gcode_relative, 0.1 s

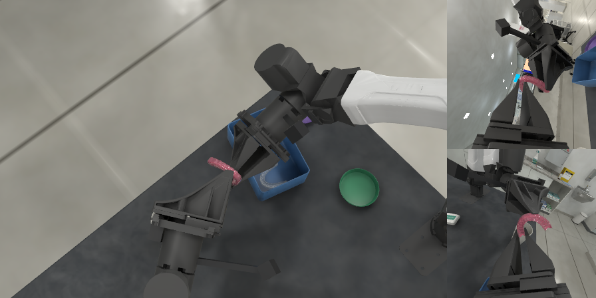R 337 -4 984, -8 95 -30, 81 23 53, 12. L 333 10 1023, 62 -76 21, 13 -16 -98, 10. Camera 155 159 1752, 28 -22 -93, -61 -79 0

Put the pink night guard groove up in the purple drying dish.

T1 G91 G1 X0.0 Y0.0 Z0.0 A0.0 B0.0 C0.0 S2.2
T2 G91 G1 X0.0 Y0.0 Z0.0 A0.0 B0.0 C0.0 S24.6
